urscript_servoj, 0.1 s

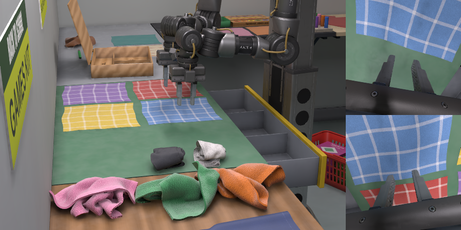R joints 7 -2 -44 96 8 -101 -45, 378 -19 877, 5 0 -100, 99 -16 5, 33. L joints 1 2 -15 104 10 -101 -93, 414 198 877, 5 0 -100, -99 16 -5, 33. Torso joints 932. Base. Camera 1064 1732 1437, -34 -87 -34, -93 37 -1
servoj([0.1278, -0.0313, -0.7725, 1.6809, 0.1472, -1.7624, -0.7862]) # right
rq_move(179) # right
servoj([0.0116, 0.0425, -0.2649, 1.8166, 0.1710, -1.7701, -1.6286]) # left
rq_move(179) # left
set_torso([0.932])
set_base([0.000, 0.000, 0.0000])

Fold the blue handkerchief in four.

servoj([0.1176, -0.0153, -0.7592, 1.7023, 0.1531, -1.7675, -0.7798]) # right
servoj([0.0271, 0.0286, -0.2790, 1.7972, 0.1591, -1.7673, -1.6357]) # left
set_base([0.000, 0.000, 0.0158])
